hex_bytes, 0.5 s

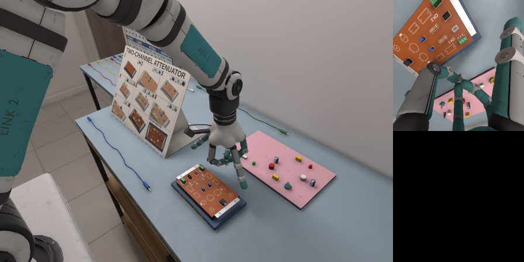R 50 534 536, 2 100 -2, 79 0 62, 8, tips 0 -12 133, 110 -36 132, 7 9 133, -7 9 134, -104 -34 136. Base. Camera 1403, -4 61 79, 100 7 0

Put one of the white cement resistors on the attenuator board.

8C459E8FF800800800F8D800800800800800800800800800800800800800800800800800800
